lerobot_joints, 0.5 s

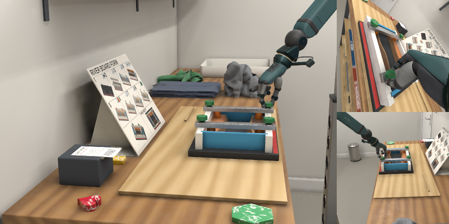R joints 55 12 123 8 -6, 354 -402 113, -5 -5 -100, 64 -77 1, 14, tips 11 26 124, 15 66 125, 7 44 67. Torso joints 595. Base. Camera 1992 -430 462, -96 -19 -23, -19 98 -1
{"j1.pos": 55.1, "j2.pos": 11.5, "j3.pos": 123.0, "j4.pos": 8.0, "j5.pos": -6.2, "grip.pos": 14, "thumb_x.pos": 11.2, "thumb_y.pos": 26.4, "thumb_z.pos": 123.8, "index_x.pos": 14.7, "index_y.pos": 66.0, "index_z.pos": 125.0, "middle_x.pos": 6.8, "middle_y.pos": 43.8, "middle_z.pos": 66.6, "t1.pos": 594.6, "forward.pos": 0.0, "left.pos": 0.0, "turn_left.pos": 0.0}

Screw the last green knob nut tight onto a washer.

{"j1.pos": 56.8, "j2.pos": 10.8, "j3.pos": 125.1, "j4.pos": 5.7, "j5.pos": 15.4, "grip.pos": 0, "thumb_x.pos": 19.8, "thumb_y.pos": 56.2, "thumb_z.pos": 112.9, "index_x.pos": 20.5, "index_y.pos": 36.9, "index_z.pos": 113.3, "middle_x.pos": 6.9, "middle_y.pos": 44.3, "middle_z.pos": 62.9, "t1.pos": 594.6, "forward.pos": 0.0, "left.pos": 0.0, "turn_left.pos": 0.0}
